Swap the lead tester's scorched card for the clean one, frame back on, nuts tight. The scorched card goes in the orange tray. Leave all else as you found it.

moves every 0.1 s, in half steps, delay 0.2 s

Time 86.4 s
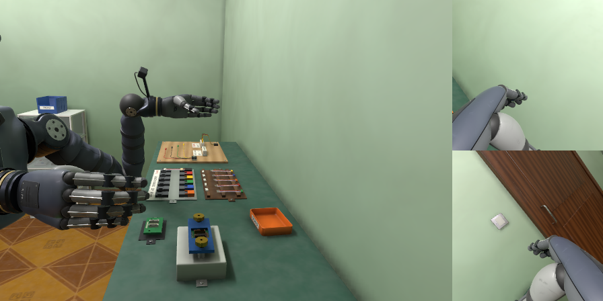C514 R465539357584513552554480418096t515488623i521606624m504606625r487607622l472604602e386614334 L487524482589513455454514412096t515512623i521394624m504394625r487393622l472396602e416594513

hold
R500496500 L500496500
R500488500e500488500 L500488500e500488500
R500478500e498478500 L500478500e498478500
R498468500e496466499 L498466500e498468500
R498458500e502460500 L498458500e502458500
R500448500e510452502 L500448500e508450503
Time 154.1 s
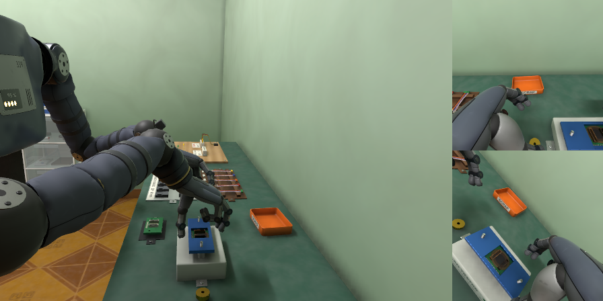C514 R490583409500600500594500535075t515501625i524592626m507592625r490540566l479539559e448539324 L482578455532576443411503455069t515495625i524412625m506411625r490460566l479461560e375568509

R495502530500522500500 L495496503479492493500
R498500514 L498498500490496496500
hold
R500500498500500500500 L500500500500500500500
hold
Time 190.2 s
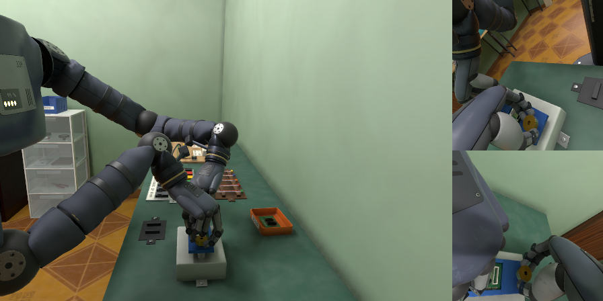C514 R490588403500600501588500452019t514530624i524564625m506563625r490542556l478542551e420570358 L487588433500600500560501580020t515470624i524436625m506435625r490458556l478458551e442540494

hold
R500500502498496502500t503514496i499494498m500495498 L500500500500496500500t500487497i499505499m500506498r500499500
R500500500500486500500t501506498i499497499m500498499e507498483 L500500500500484500500t500495499i500502500m500503499
R500500500500450500500t500499500i500501500m500501500 L500500500500448500500t500501500i500499500m500499500r500501500
R500500500500410500500t500498500i500502500m500502500e505494404 L500500500502412500500t500502500i500498500m500498500r500501500
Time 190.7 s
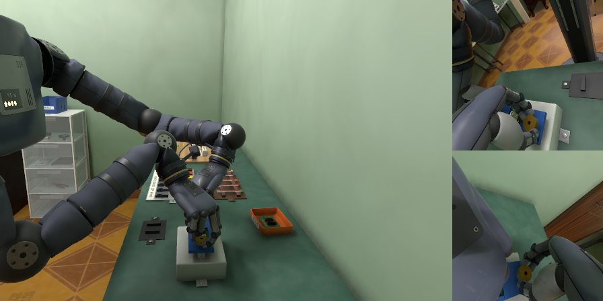C514 R490588403500600500586500449019t514530624i524565625m506563625r490542556l478542551e421570357 L487588433500600500563500578020t515470624i524436625m506435625r490457556l478458551e441540495

R500500500500392500500t500497500i500503500m500503500e514480383 L500500500500394500500t500503500i500497500m500497500
R500500500500390500500t500496500i500504500m500504500 L500500500500390500500t500504500i500496500m500496500
R500500498502392500500t500491500i500508500m500509500r500500503l500500502 L498500500500392500500t500509500i500492500m500492500r500500503l500502503e433534540
R500498498502394502500r500499504l500499503 L496500499498394498500r500501504l500501503e432552510
R500498498502396502500t500495500r500497504l501498506 L498500498498394498500r500503505l501502506
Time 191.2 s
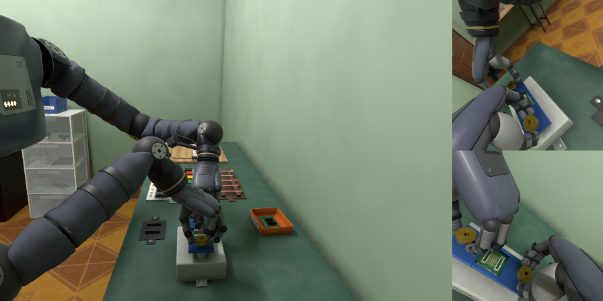C514 R490588403500600499595500532028t514525624i524569625m506568625r490542556l478542551e424564330 L487588433500600501482499598029t515475624i524431625m506431625r490458556l478458551e426548509

R500500498502396500500r500498505 L500500498500394500500r500501506l500501504
R502500498502394500500r500499505l500500503 L500500498500392500500l500500503e468556448
R504500499502392500500l500500502 L500502500500390500500r500499503l500500502
R502500498502390502500r500500502l500500502 L500502500502390500500r500500502
R502498500502390502500m501500500r500500502 L500500500502390500500
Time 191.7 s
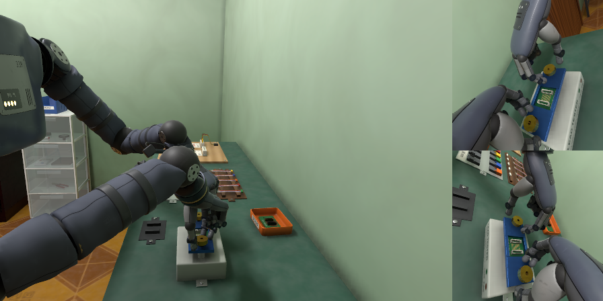C514 R490588403500600499526501597041t514518624i524575625m506575625r490540564l479540557e437551321 L486588432500600499408500539041t515482624i524425625m506425625r490460564l478460557e414563500

R502498502502388500500 L500502498502388502500l500500501e517524393
R500500502500392500500l500499501 L500502498502390502500
R500498500500426500500 L498500498504426501500
R500498500500470500500 L496500497504470503500l501501501
L496500499502494502500
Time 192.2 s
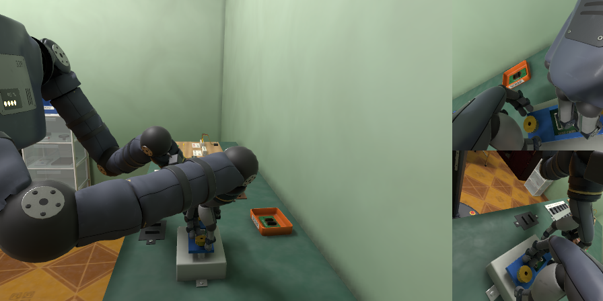C514 R491588403500600500433500574041t514518624i524575625m507575625r490540566l479539560e451540337 L487588432501600499417500444042t515482624i524425625m506425625r490460566l478460559e416569474

hold
Rt501502500i500499500m500498500 Lt500497500i500502500m500502500
Rt501510500i500490500m500490500 Lt500489500i500510500m500511500
Rt500511500i500489500m500489500 L500502500500502500500t500488500i500511500m500512500
R500500498500502500500t500510500i500490500m500491500 Lt500498500i500502500m500501500
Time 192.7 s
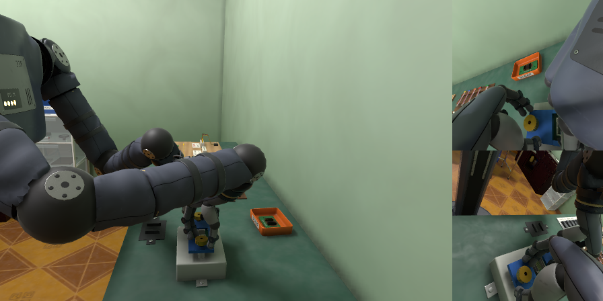C514 R491588403500600500428500570039t515519624i524574625m507574625r490540566l478539560e451540338 L486588432500600500421500439039t515480624i524427625m506426625r490460566l479461560e416569473

Rt500503500i500499500m499499500r500500499l500500499 L500500500500502500500t501495499i499502500m500502499r500500499l500500499
R500500500500504500500t501507498i499498499m499497498r500500498l501501498 L500500500500504500500t501489497i499504499m500504498r500500497l500500497
R500502500500508500500t502513496i499496498m499493497r500500497l501500497 L500500500500508500500t502482495i499509498m500509497l501500497
R500500500500542500500t502514496i499494498r500500497l501501497 L500500500500540500500r500500497e499494548
R500500500500582500500t502514496i499493498m500491497r500500497 L502500502500582500500i499508498m500507498r500500497l501499497
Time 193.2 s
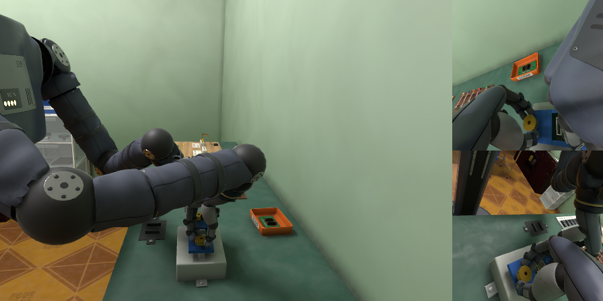C514 R491588403500600500430500572021t515529624i524565625m506565625r490540565l479539559e451541337 L486588432500600500419500441021t515471624i523435625m506435624r490460564l479461558e416569474

R498500500500604500500t501514496r500500497l500500498e448534421 L500500502500606500500
R500500500500610500500r500500497l500500498 L500500500500610500500i499507498r500500497l500500498
R500500500500608500500r500500497l500500498 L500500500500610500500t500485496r500500497l500500498
R500500500500606500500r500500497l500501498e444540471 L500500500498608500500
R500500500500606500500 L500500500498606502500
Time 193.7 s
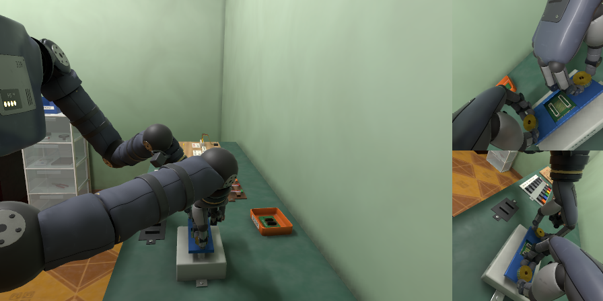C514 R490588403500600499504501600019t515530624i524564624m506565625r490540560l479540555e438549320 L486588433500600501402499518020t516471624i524435625m506436624r491460560l479461554e415562500

R500500500500606500500r500501498l500501498 L500500500498606502500r499499498l500499498
R500500500500606500500e459552540 L500500500498606500500
R500500500500606500500 L500500500498606500500
R500500500500608500500r499501499l500501499 L500500500498606502500r500498499l500499499
R500500500498610500500 L500500500500608502500
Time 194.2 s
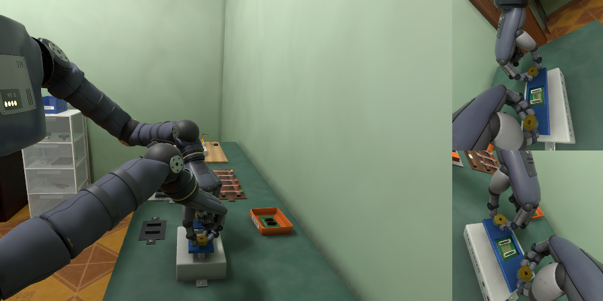C514 R490588403500600500586500552019t515530624i524564624m506565625r491541557l478541552e426562327 L487588433500600501461499592020t516470624i524435625m506436625r490459557l479459552e425548510

R500500500498610500500 L500500500500610500500
R500500500498610500500i499494499r500502499e502514614 L500500500498610500500
R500500500496586501500 L498500500498586500500
R500500502496542501500 L498500500500542500500
hold
